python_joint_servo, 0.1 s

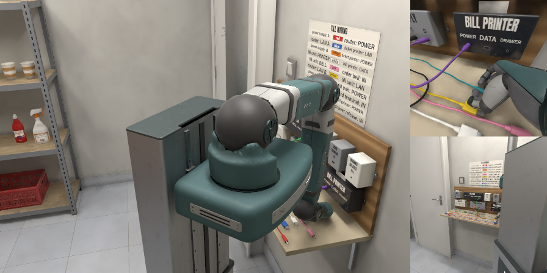R joints -85 88 100 -59 53, 68 503 883, -45 43 -79, 70 71 -1, 8, tips 21 31 106, 18 64 108, 6 43 75. Torso joints 937. Base. Camera 342 -521 1664, -53 74 -41, 82 57 -3
arm.servo_j([-1.483, 1.535, 1.749, -1.025, 0.926])
arm.gripper.move(0.008)
arm.move_thumb(0.021, 0.031, 0.106)
arm.move_index(0.018, 0.064, 0.108)
arm.move_middle(0.006, 0.043, 0.075)
torso.move(0.937)
base.move(0.000, 0.000, 0.000)

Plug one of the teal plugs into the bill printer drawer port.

arm.servo_j([-1.478, 1.551, 1.733, -1.033, 0.915])
arm.gripper.move(0.009)
arm.move_thumb(0.016, 0.029, 0.107)
arm.move_index(0.018, 0.064, 0.107)
arm.move_middle(0.006, 0.044, 0.074)
